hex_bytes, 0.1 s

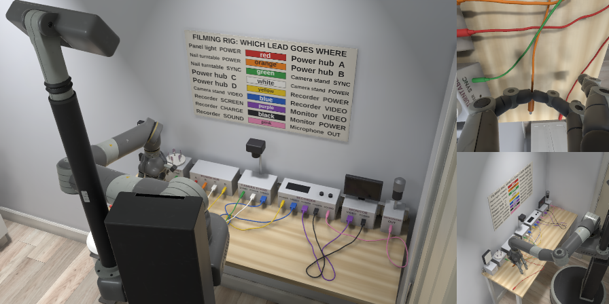R -361 1234 1470, -7 100 2, -49 -2 -87, 0, tips 0 -13 158, 30 95 176, 0 8 160, -30 95 177. Base. Camera 1312, -3 59 81, 100 6 0

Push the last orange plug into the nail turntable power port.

7D67CF7E784081C997FFA80080D7FA8008008008007EB7F4800800800800800800
